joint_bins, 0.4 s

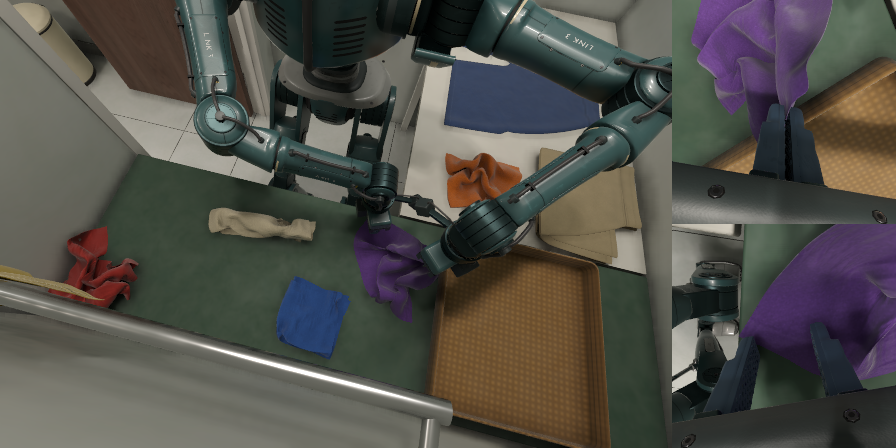R joints 69 -20 -106 73 75 -72 -16, 292 199 801, -3 7 -100, 93 38 0, 42. L joints 101 70 -112 113 89 -78 -94, 401 331 932, -1 0 -100, -68 73 1, 2. Torso joints 415. Base. Camera 603 151 1530, -35 -5 -93, -26 96 5

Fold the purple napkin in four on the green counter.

127 124 127 125 128 126 127 98 128 128 128 128 128 128 128 13 128 128 128 128
